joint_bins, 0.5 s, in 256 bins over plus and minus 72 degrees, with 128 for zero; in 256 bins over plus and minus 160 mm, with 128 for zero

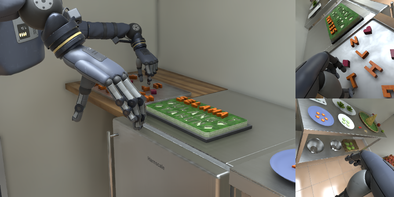R joints -6 104 2 122 75 -49 43, 473 -386 252, 0 0 -100, 100 0 0, 96, tips 15 -12 123, 21 106 124, 4 106 125, -13 107 122, -28 104 102. L joints -30 60 37 71 102 -79 -84, 316 622 48, 0 -1 -100, -72 69 -1, 25, tips 15 -19 125, 15 -75 125, 6 -43 74, -9 -41 66, -21 -39 59. Torso joints 773. Base. Camera 696 -1068 510, -20 93 -30, 98 21 -2

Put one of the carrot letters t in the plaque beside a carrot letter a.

127 128 128 128 128 128 128 255 128 128 128 128 128 128 128 128 128 128 128 128 128 128 128 130 128 126 126 128 129 126 75 128 129 128 128 126 128 128 128 128 128 128 128 128 128 128 128 128 128 128
